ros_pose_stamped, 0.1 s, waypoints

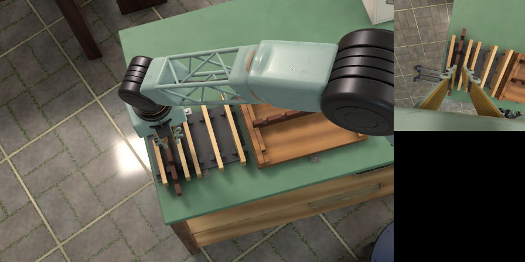R 783 -529 953, -2 1 -100, -100 -9 2, 19. Camera 737 -59 2228, -2 -34 -94, -96 26 -7
pose: {position: {x: 0.7830, y: -0.5293, z: 0.9529}, orientation: {x: 0.737, y: -0.676, z: -0.011, w: 0.005}}
gripper: {position: 0.0187}

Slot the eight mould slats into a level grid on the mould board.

pose: {position: {x: 0.7953, y: -0.5297, z: 0.9339}, orientation: {x: 0.707, y: -0.707, z: 0.000, w: -0.002}}
